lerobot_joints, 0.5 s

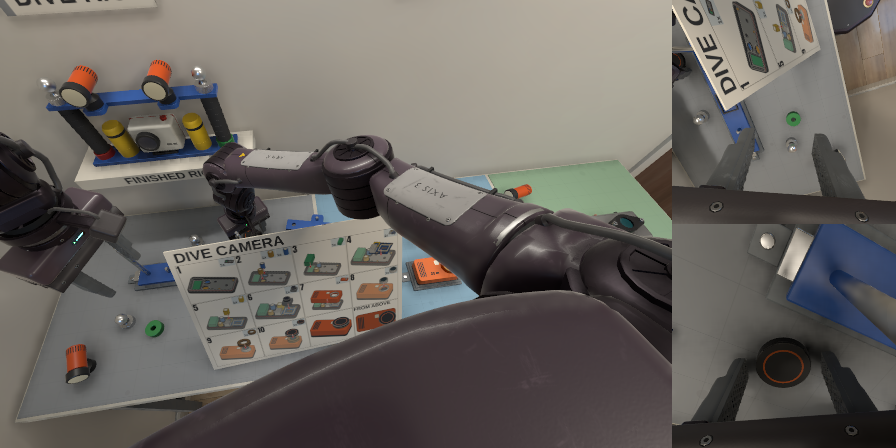R joints 69 -5 -100 34 -60 -9 116, 593 -2 17, 14 3 -99, -22 97 0, 62. L joints 131 42 -123 121 -72 23 -146, 414 178 316, 0 0 -100, -76 65 0, 49. Torso joints 872. Base. Camera 120 -28 717, 49 -23 -84, -43 -90 0
{"right_j1.pos": 68.7, "right_j2.pos": -4.7, "right_j3.pos": -99.9, "right_j4.pos": 34.0, "right_j5.pos": -60.4, "right_j6.pos": -9.2, "right_j7.pos": 115.6, "right_grip.pos": 57, "left_j1.pos": 131.4, "left_j2.pos": 42.3, "left_j3.pos": -122.6, "left_j4.pos": 121.2, "left_j5.pos": -72.2, "left_j6.pos": 23.4, "left_j7.pos": -146.2, "left_grip.pos": 44, "t1.pos": 871.9, "forward.pos": 0.0, "left.pos": 0.0, "turn_left.pos": 0.0}

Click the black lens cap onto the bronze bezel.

{"right_j1.pos": 68.5, "right_j2.pos": -5.3, "right_j3.pos": -100.1, "right_j4.pos": 32.9, "right_j5.pos": -60.3, "right_j6.pos": -8.9, "right_j7.pos": 115.1, "right_grip.pos": 37, "left_j1.pos": 131.4, "left_j2.pos": 42.3, "left_j3.pos": -122.6, "left_j4.pos": 121.2, "left_j5.pos": -72.2, "left_j6.pos": 23.4, "left_j7.pos": -146.2, "left_grip.pos": 44, "t1.pos": 871.9, "forward.pos": 0.0, "left.pos": 0.0, "turn_left.pos": 0.0}
